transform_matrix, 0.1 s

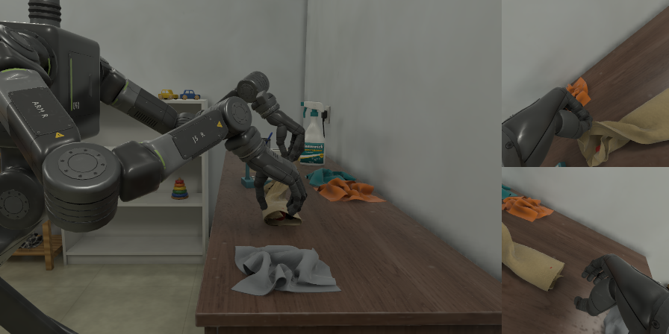R 525 -133 872, 0 26 -97, 100 -1 0, 40, tips 15 20 124, 21 75 126, 4 75 125, -13 75 122, -27 77 109. L 588 133 924, -1 0 -100, -100 1 1, 0, tips 14 -40 124, 20 -48 125, 4 -50 125, -12 -47 122, -28 -49 109. Base. Camera 429 -964 1108, 5 98 -18, 100 -4 1
right matrix: 0.010 1.000 0.003 0.525 0.966 -0.010 0.259 -0.133 0.259 0.000 -0.966 0.872; gripper: 0.040; thumb: 0.015 0.020 0.124; index: 0.021 0.075 0.126; middle: 0.004 0.075 0.125; ring: -0.013 0.075 0.122; little: -0.027 0.077 0.109
left matrix: -0.007 -1.000 -0.007 0.588 -1.000 0.007 -0.001 0.133 0.001 0.007 -1.000 0.924; gripper: 0.000; thumb: 0.014 -0.040 0.124; index: 0.020 -0.048 0.125; middle: 0.004 -0.050 0.125; ring: -0.012 -0.047 0.122; little: -0.028 -0.049 0.109
base: 0.000 0.000 0.000

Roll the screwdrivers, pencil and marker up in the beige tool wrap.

right matrix: 0.009 1.000 0.005 0.525 0.974 -0.010 0.227 -0.128 0.227 0.003 -0.974 0.876; thumb: 0.015 0.019 0.124; index: 0.021 0.074 0.125; middle: 0.004 0.074 0.125
left matrix: -0.005 -1.000 -0.021 0.601 -1.000 0.005 0.004 0.138 -0.004 0.021 -1.000 0.918; thumb: 0.017 -0.060 0.116; index: 0.019 -0.037 0.121; middle: 0.005 -0.044 0.122; ring: -0.012 -0.048 0.122; little: -0.027 -0.049 0.109
